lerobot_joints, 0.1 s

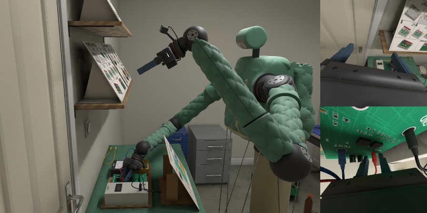R joints 34 35 -58 101 27 -46 26, 811 -68 68, 62 41 -67, -55 84 0, 30. L joints 60 53 -19 119 -112 83 23, 767 340 723, 78 -37 -50, -40 -91 4, 110. Torso joints 849. Base. Camera 957 1260 793, -25 -94 -22, -97 26 0
{"right_j1.pos": 33.8, "right_j2.pos": 35.3, "right_j3.pos": -57.6, "right_j4.pos": 100.8, "right_j5.pos": 26.9, "right_j6.pos": -45.9, "right_j7.pos": 26.5, "right_grip.pos": 27, "left_j1.pos": 59.7, "left_j2.pos": 53.3, "left_j3.pos": -19.3, "left_j4.pos": 118.6, "left_j5.pos": -111.7, "left_j6.pos": 82.6, "left_j7.pos": 23.0, "left_grip.pos": 100, "t1.pos": 849.0, "forward.pos": 0.0, "left.pos": 0.0, "turn_left.pos": 0.0}

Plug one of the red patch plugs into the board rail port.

{"right_j1.pos": 33.9, "right_j2.pos": 35.5, "right_j3.pos": -57.6, "right_j4.pos": 101.1, "right_j5.pos": 27.1, "right_j6.pos": -46.2, "right_j7.pos": 26.5, "right_grip.pos": 27, "left_j1.pos": 59.6, "left_j2.pos": 53.3, "left_j3.pos": -19.3, "left_j4.pos": 118.5, "left_j5.pos": -111.7, "left_j6.pos": 82.6, "left_j7.pos": 22.9, "left_grip.pos": 100, "t1.pos": 849.1, "forward.pos": 0.0, "left.pos": 0.0, "turn_left.pos": 0.0}
